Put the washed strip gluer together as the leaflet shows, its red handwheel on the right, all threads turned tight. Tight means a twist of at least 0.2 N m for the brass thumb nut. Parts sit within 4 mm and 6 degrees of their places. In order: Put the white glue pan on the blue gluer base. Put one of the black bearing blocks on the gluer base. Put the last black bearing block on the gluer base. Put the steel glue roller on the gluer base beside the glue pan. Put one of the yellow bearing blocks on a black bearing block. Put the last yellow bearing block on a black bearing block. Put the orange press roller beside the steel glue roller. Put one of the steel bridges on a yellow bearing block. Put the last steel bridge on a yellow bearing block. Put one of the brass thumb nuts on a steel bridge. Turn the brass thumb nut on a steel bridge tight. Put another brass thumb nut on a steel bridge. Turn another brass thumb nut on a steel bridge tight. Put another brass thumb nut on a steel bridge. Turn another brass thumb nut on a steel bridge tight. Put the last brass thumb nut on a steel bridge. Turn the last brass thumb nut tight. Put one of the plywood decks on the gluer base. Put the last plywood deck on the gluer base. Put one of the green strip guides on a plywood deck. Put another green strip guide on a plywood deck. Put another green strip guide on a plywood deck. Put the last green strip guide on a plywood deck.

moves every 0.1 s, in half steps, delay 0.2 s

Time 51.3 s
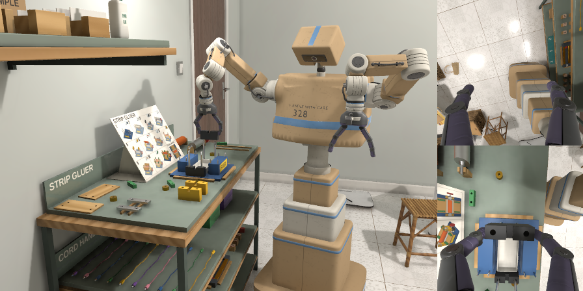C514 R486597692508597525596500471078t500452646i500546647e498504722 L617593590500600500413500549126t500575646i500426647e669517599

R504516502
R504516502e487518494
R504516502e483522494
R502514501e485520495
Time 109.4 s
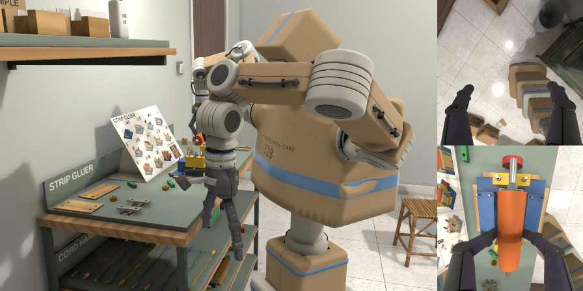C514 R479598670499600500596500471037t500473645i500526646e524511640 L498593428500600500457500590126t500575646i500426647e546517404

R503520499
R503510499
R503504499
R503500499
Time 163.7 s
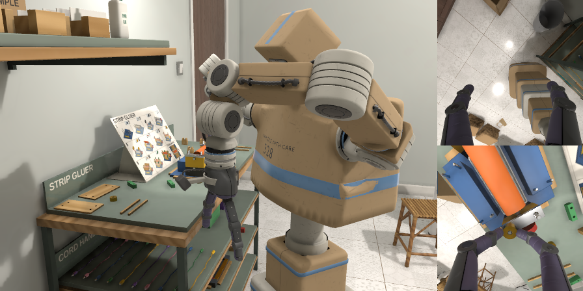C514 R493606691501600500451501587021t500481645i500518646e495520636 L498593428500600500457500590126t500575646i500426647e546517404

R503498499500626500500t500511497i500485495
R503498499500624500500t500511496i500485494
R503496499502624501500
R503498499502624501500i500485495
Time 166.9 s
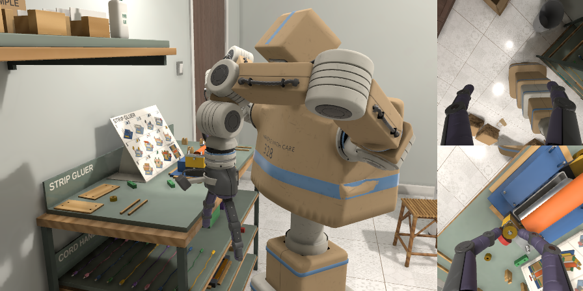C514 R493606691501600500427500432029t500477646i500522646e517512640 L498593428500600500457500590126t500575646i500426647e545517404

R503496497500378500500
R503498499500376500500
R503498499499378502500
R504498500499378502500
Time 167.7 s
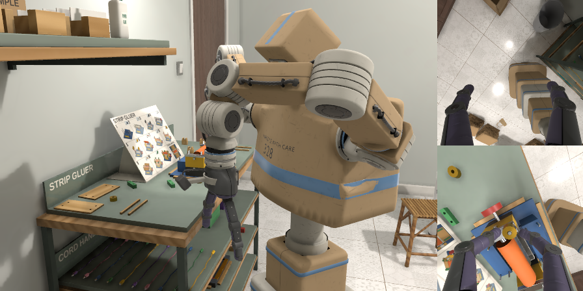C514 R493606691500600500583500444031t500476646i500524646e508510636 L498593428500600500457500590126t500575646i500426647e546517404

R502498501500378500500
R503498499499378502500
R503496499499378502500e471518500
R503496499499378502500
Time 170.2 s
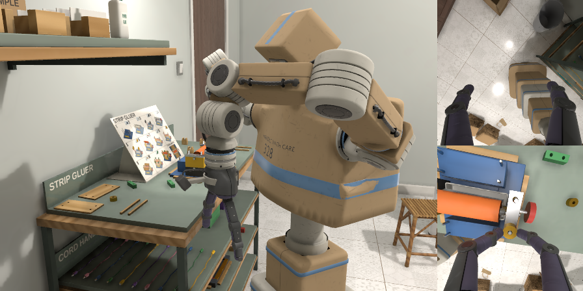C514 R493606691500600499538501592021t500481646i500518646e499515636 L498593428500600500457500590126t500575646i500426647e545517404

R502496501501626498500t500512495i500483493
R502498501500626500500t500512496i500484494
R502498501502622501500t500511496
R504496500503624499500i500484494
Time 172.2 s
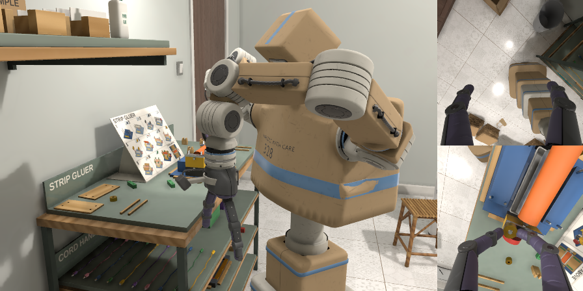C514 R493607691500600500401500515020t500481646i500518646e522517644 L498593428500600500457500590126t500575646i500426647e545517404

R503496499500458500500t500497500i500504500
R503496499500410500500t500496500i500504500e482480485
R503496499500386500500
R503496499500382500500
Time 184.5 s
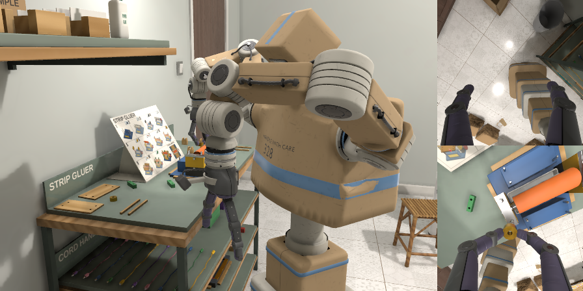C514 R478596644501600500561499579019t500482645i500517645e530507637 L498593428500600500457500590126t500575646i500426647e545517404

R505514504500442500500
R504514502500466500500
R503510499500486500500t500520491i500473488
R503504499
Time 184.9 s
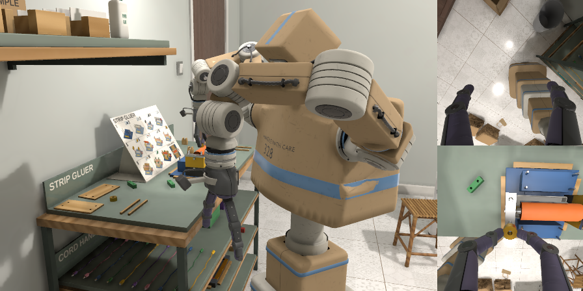C514 R479599645501600500526500597019t500482645i500517645e530510639 L498593428500600500457500590126t500575646i500426647e545517404

R503502499
R503500499
hold
hold
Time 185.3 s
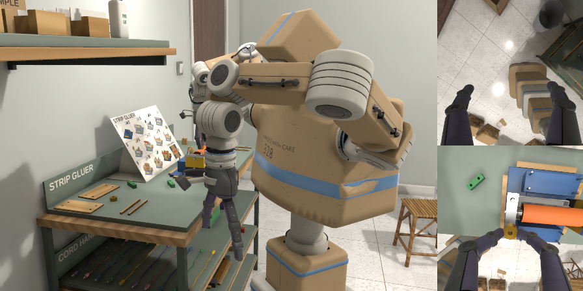C514 R478600645501600500525500597019t500482645i500518646e530511640 L498593428500600500457500590126t500575646i500426647e545517404

R505502498501500503500
R506510496500500504500
R505514498
R504514500
R503508499502500501500
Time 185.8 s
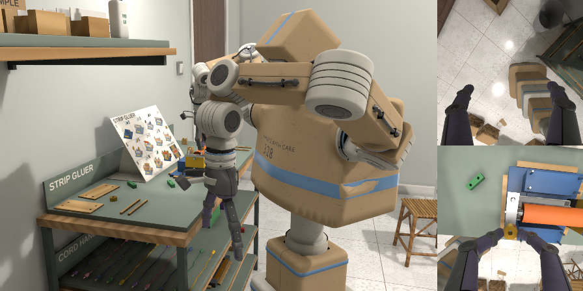C514 R479602645499600500525500597019t500482645i500518646e531512641 L498593428500600500457500590126t500575646i500426647e545517404

hold
hold
hold
hold
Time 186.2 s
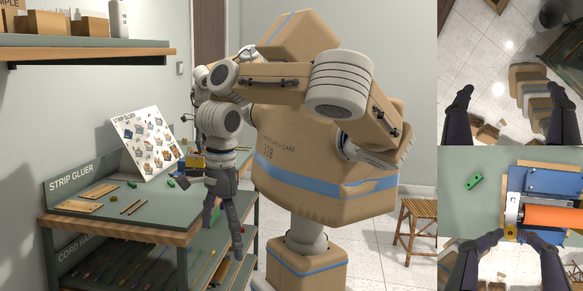C514 R479604645499600501525500597019t500482645i500518646e531513641 L498593428500600500457500590126t500575646i500426647e545517404

R503504499t500523489i500468484
R503510499500508500500t500528485i500461478
R503508499500546500500t500528484i500460476
R502500501500588500500t500529484i500459476
R502496501500610500500
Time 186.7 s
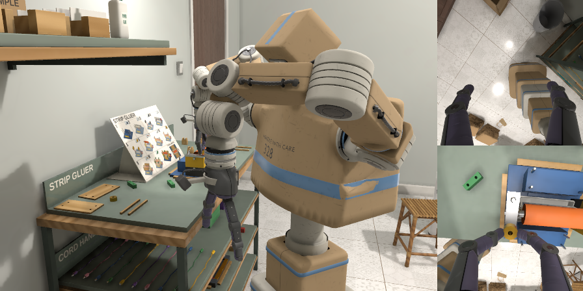C514 R479606645499600501530500595018t500483645i500518646e530514642 L498593428500600500457500590126t500575646i500426647e545517404

R502496501500616500500
R502496501502618501500e498518510
R502496501502616501500
R502496501502616501500e495502502
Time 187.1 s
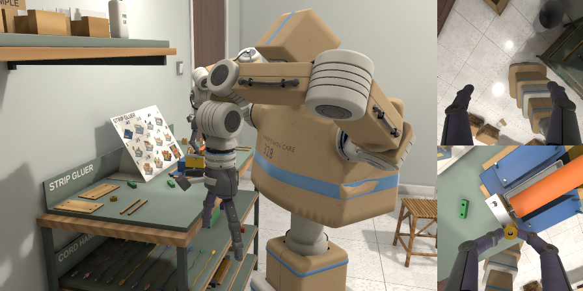C514 R479606645500600501588500547018t500483645i500518646e530517643 L498593428500600500457500590126t500575646i500426647e545517404

R502496501500616500500e493492497
R504496502500616500500
R504496502500618500500
R504496502502616501500e495496498
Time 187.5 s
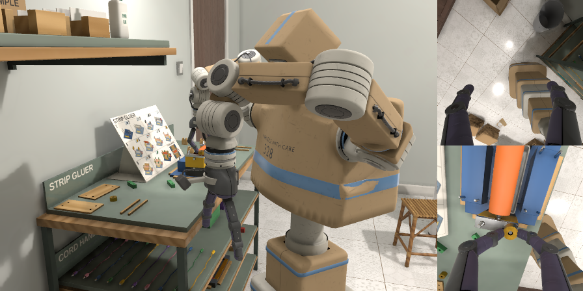C514 R478606645500600501594500466018t500483645i500518646e529517644 L498593428500600500457500590126t500575646i500426647e545517404

R504496502502616501500
R504496500500618500500
R504496500500614500500
R504496500500614500500e495492496
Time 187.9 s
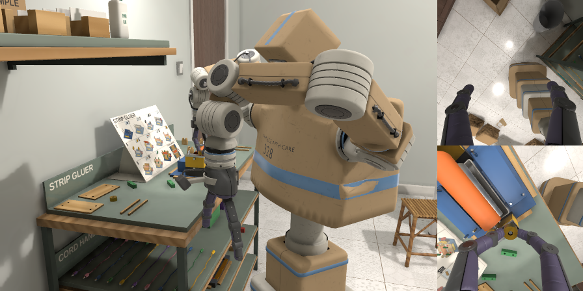C514 R478606645501600501537501407018t500483645i500518646e529518644 L498593428500600500457500590126t500575646i500426647e546517404

R504496500500614500500
R504496500500614500500
R504498500500614500500
R505496498502614501500e499494497
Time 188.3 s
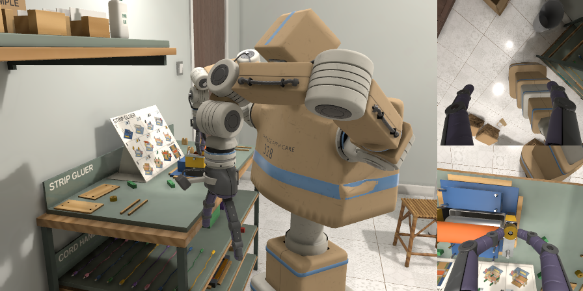C514 R478606645501600500456500410018t500483645i500518646e529518644 L498593428500600500457500590126t500575646i500426647e546517404

R505496498502618501500
R505498498500614500500
R503496497499616502500
R503496497500616500500e500498500
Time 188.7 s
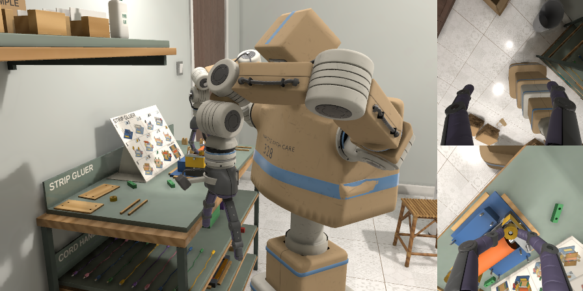C514 R479606646500600499404500471018t500483644i500518646e530518644 L498593428500600500457500590126t500575646i500426647e546517404

R503498497500616500500e496490494
R503496497500616500500
R503496499499608502500t500522489i500467483
R503496499499570502500t500508497i500488496
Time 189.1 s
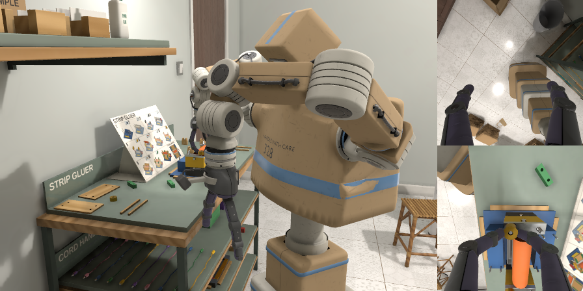C514 R479606645500600499414500551018t500483644i500518646e531518644 L498593428500600500457500590126t500575646i500426647e545518404

R503494499500518500500t500499500i500501500
R500492500501458498500t500497500i500503500
R500490500503412499500t500497500i500503500
R501492498503390499500
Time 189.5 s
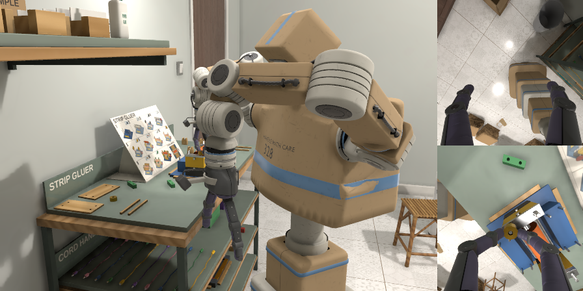C514 R479606645499600499438500578022t500481645i500520646e531519644 L498593428500600500457500590126t500575646i500426647e545517404

R503494499501382498500
R503496499500382500500
R502498501500382500500t500499500i500501500
R503498499500384500500t500498500i500502500
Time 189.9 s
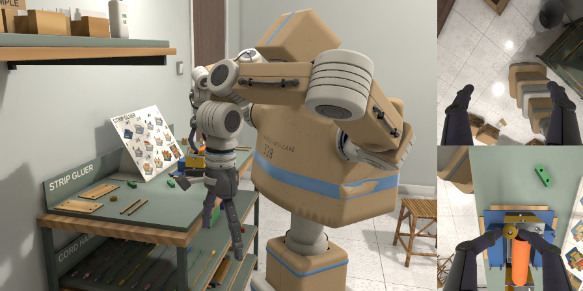C514 R479605645500600500401500511026t500479645i500522646e530515642 L498593428500600500457500590126t500575646i500426647e545517404

R503496499500386500500
R503496497500386500500t500498501
R503498497500384500500
R503498499500384500500
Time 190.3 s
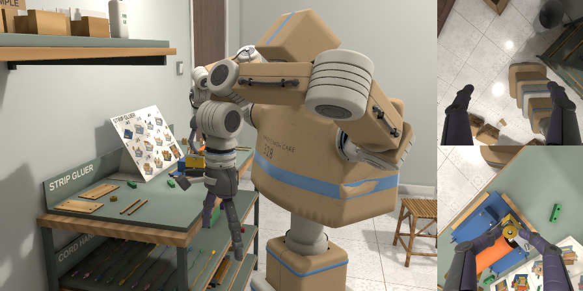C514 R479605645500600501425500434030t500477645i500523646e529512641 L498593428500600500457500590126t500575646i500426647e545517404

R504496500500384500500
R503496499500386500500
R503496499500382500500
R503496499500386500500
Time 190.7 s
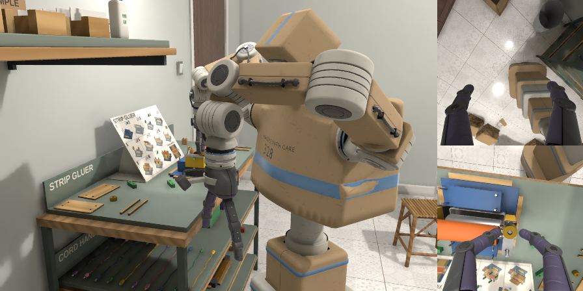C514 R479605645500600500500500400031t500476646i500524646e528509639 L498593428500600500457500590126t500575646i500426647e545517404

R504498500500386500500e495494496
R504498500500382500500t500499500e499502502
R503496499500384500500
R503496499500382500500
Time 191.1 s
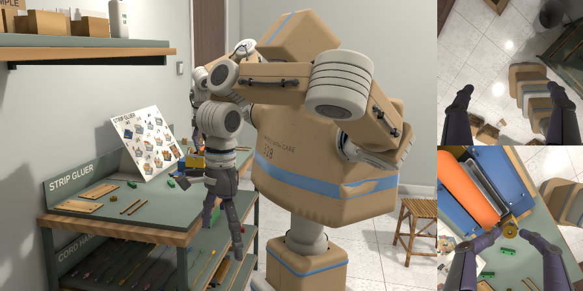C514 R479605645500600500573500432031t500476646i500524646e528508638 L498593428500600500457500590126t500575646i500426647e545517404

R503496499500382500500e498504504
R503498499500384500500
R502498501499384502500
R504496502500386500500e499502502
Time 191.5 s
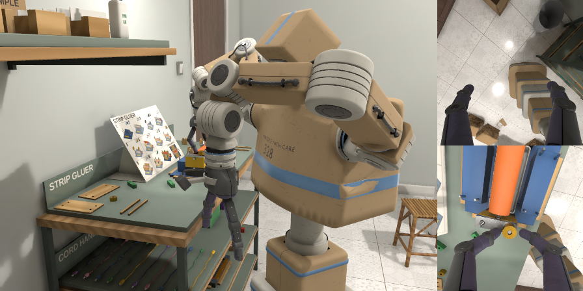C514 R479605645500600500599500510032t500475646i500524646e528508637 L498593428500600500457500590126t500575646i500426647e545517404

R503496499500384500500
R501496498500382500500
R503496499500382500500e493492492
R503496499500382500500
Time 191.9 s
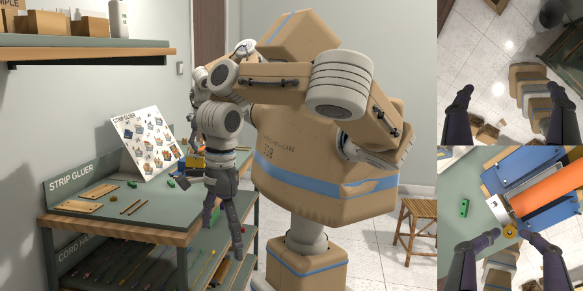C514 R479605645500600500560500580032t500475646i500524646e527507637 L498593428500600500457500590126t500575646i500426647e545517404

R503498499500392500500t500505500i500496500
R503500499500432500500
R503500499500472500500t500505500
Rt500503499i500496499
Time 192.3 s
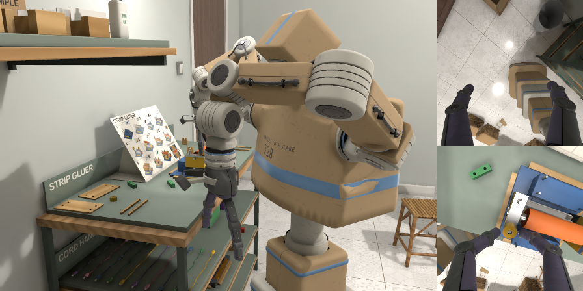C514 R479605645500600500486500599029t500477646i500522646e526505635 L498593428500600500457500590126t500575646i500426647e545517404

Rt500510496i500485495
R502498501499500502500t500518493i500475489
Rt500519492i500473488
Rt500519492
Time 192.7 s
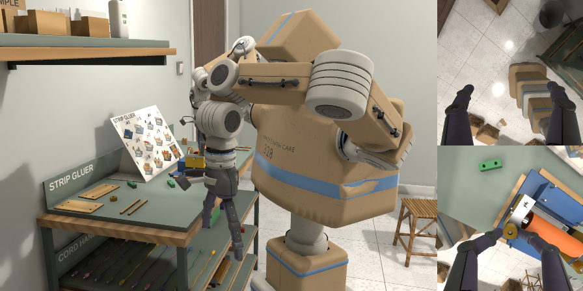C514 R479605645500600500481500598022t500481645i500519646e526505635 L498593428500600500457500590126t500575646i500426647e545517404

R503496499500508500500t500517493i500477490
R503496499500550500500t500516494i500479491
R503496499500596500500t500515494i500480492
R503496499500620500500
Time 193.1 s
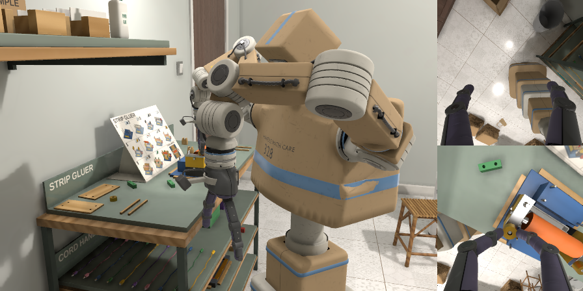C514 R479605645500600500486500599020t500481645i500518645e526506636 L498593428500600500457500590126t500575646i500426647e545517404

R504496500500622500500t500514495i500481493
R504496500502624501500
R503496499502624501500i500482493
R503496499500624500500t500513495i500483493
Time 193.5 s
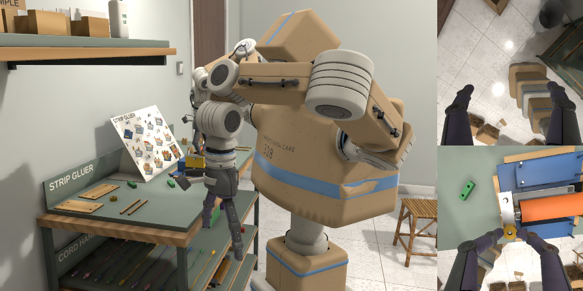C514 R479605645500600500565500576020t500481645i500518645e528509638 L498593428500600500457500590126t500575646i500426647e545517404

R503498499500622500500i500484494
R503498499500626500500t500511496i500485494
R503496499500626500500i500486495
R504496500500626500500
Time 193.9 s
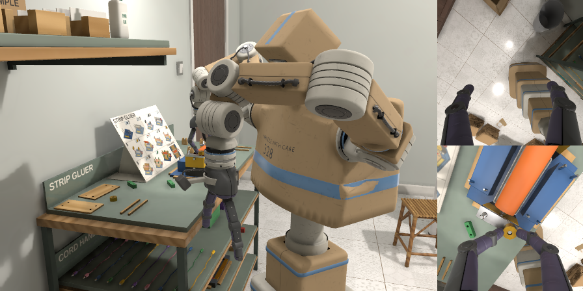C514 R479606645500600500600500498020t500481645i500518646e529511640 L498593428500600500457500590126t500575646i500426647e545517404

R503498499500626500500
R503498499500624500500e501520513
R504496500500624500500
R503496499500626500500
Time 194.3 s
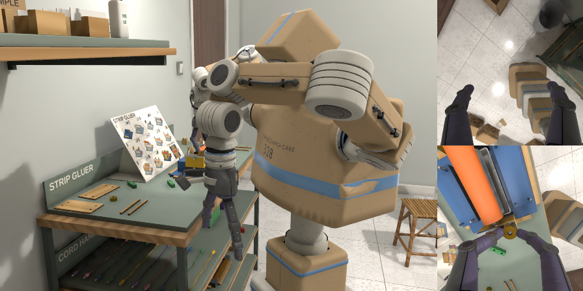C514 R479606645500600500560500420021t500481646i500518646e530515642 L498593428500600500457500590126t500575646i500426647e545517404

R503498499500626500500
R503498499500626500500t500510497i500487495
R503496499500626500500e496498500
R503498499500622500500
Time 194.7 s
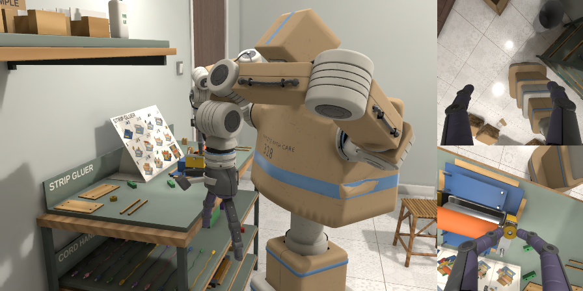C514 R479606645500600500475500403021t500481645i500518646e530518644 L498593428500600500457500590126t500575646i500426647e545517404

R503498499500622500500t500509497
R503498499500624500500i500488496e496498498
R503498499500624500500t500508497
R503496499500626500500i500489496e498500499
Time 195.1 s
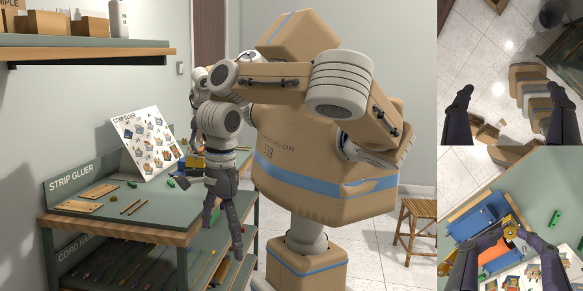C514 R479606645500600500409500458021t500481646i500518646e530518644 L498593428500600500457500590126t500575646i500426647e545517404

R503498499499626502500
R503498499501624503500e499502502
R503496499502616501500t500506498i500491497e496494498
R503496499500576500500t500502499i500497499
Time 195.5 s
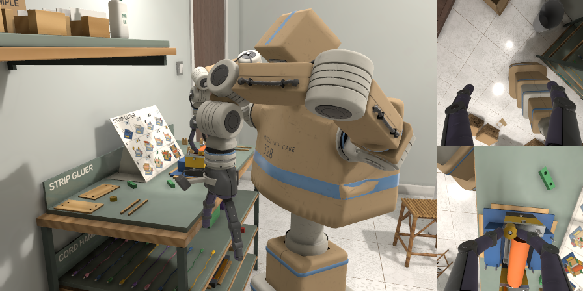C514 R479606645500600500411500545021t500481646i500518646e530518644 L498593428500600500457500590126t500575646i500426647e545517404

R502496501500522500500t500499500i500501500
R502494501500460500500t500497500i500503500
R503494499500412500500t500497500i500504500
R503496499500388500500i500503500
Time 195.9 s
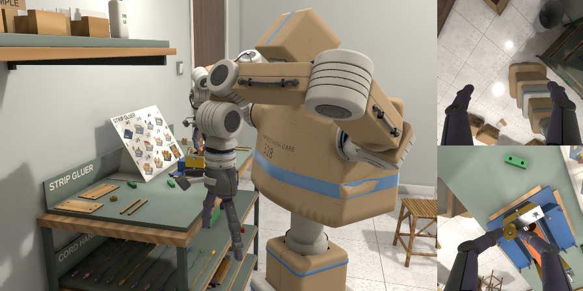C514 R479606645500600500435500576024t500479646i500519646e530517644 L498593428500600500457500590126t500575646i500426647e545517404

R503498499500382500500t500499500
R503498499500384500500t500499500
R503496499500384500500t500499500i500501500
R503496499500382500500
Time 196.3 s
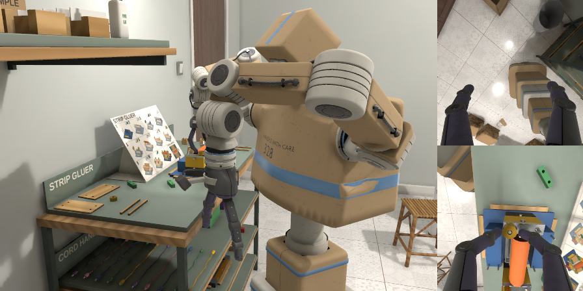C514 R479605645500600500400500498029t500477646i500523646e529514642 L498593428500600500457500590126t500575646i500426647e545517404

R503496497500382500500t500499500
R503498497500382500500
R503498499500384500500
R503496499498384499500
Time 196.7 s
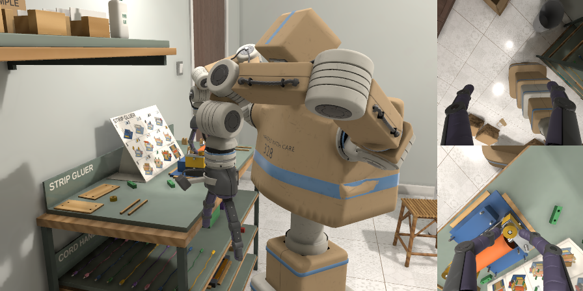C514 R479605645500600501428500431031t500476646i500523646e529511640 L498593428500600500457500590126t500575646i500426647e545517404

R504496500500384500500
R504496500500386500500e491482485
R503496499500386500500
R503496499500384500500e497500501
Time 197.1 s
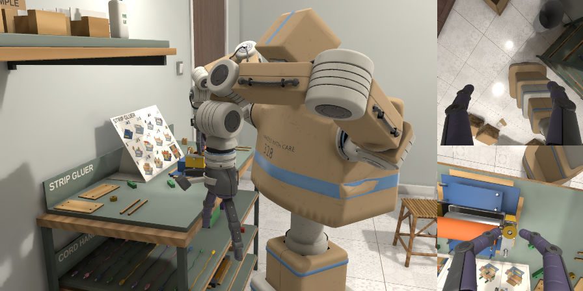C514 R479605645500600500503500400032t500476646i500524646e528508638 L498593428500600500457500590126t500575646i500426647e545517404

R503498499499382502500
R503498499499386502500
R504498500500386500500e497504501
R503496499500384500500
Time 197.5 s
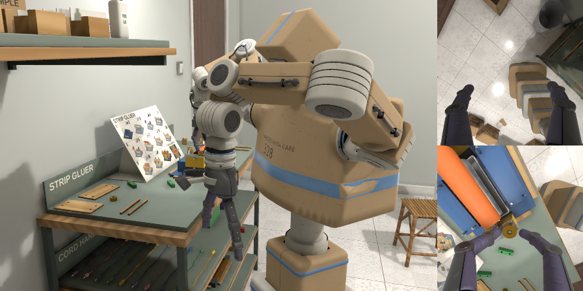C514 R479605645500600500577500436032t500476646i500524646e527507637 L498593428500600500457500590126t500575646i500426647e545517404

R503496499500384500500
R504496500502384501500e497500501
R503496499500386500500e503510508
R502498501500386500500
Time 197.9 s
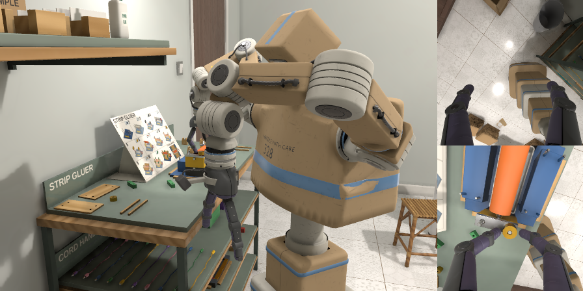C514 R479605645500600500599500514032t500476646i500524646e527507637 L498593428500600500457500590126t500575646i500426647e545517404

R502498501500386500500
R503496499500384500500e497500501
R503496499500384500500
R503498499500384500500
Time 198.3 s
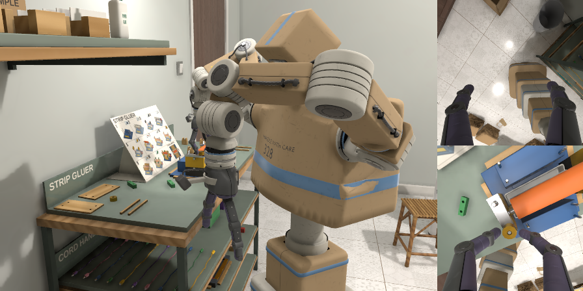C514 R479605645500600500557500582032t500476646i500524646e527507637 L498593428500600500457500590126t500575646i500426647e545517404

R503498499500394500500t500505500i500496500e494492495
R503498499500428500500
hold
Rt500502499i500497499
